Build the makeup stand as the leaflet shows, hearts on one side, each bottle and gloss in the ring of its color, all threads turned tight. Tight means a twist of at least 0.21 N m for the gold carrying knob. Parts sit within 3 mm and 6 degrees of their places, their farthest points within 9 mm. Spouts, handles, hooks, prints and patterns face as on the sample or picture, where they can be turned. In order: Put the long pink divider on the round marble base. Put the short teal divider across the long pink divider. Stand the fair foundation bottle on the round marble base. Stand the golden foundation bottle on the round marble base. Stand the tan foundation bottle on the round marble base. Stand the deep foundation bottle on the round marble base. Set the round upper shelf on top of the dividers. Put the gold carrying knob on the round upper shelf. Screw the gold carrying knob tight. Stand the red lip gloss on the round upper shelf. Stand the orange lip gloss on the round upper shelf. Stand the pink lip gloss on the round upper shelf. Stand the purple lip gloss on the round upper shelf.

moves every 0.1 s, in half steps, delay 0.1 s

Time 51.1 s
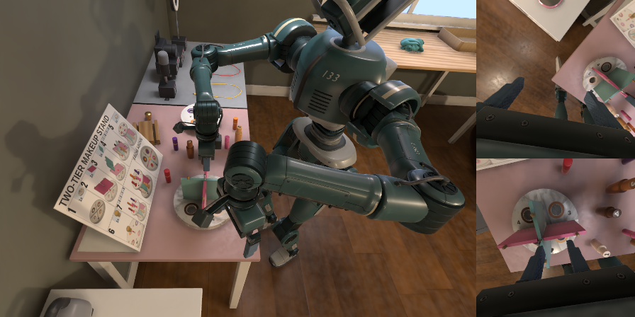C548 R483663390500600501494499600040e477610464 L505631315500600501456499590110e579584307

R562522583500484497500
R561526584500484497500
R561528584502484499500
R558530581502486499500
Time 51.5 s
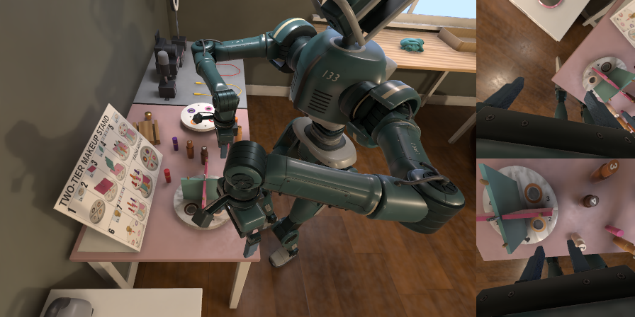C548 R495666408500600500483500599042e475612480 L505631315500600501456499590110e579584307

R553536573502490499500
R542540558499492498500
R526540536
R509532513502498499500
